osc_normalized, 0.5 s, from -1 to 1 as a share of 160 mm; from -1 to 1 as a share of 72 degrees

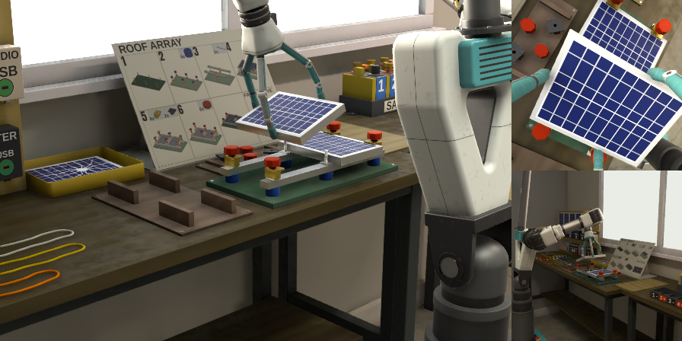R 536 -94 139, 0 -34 -94, -100 -1 0, 149, tips 0 -77 201, 71 43 200, -71 44 200. Base. Camera -685 1087 525, 71 -64 -29, -67 -74 0

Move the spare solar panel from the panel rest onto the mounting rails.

[0.067, 0.018, -0.265, 0.003, -0.001, -0.007, -0.53, 0.000, -0.006, 0.000, -0.006, 0.009, -0.006, 0.000, 0.000, 0.000, 0.000, 0.000, 0.000]
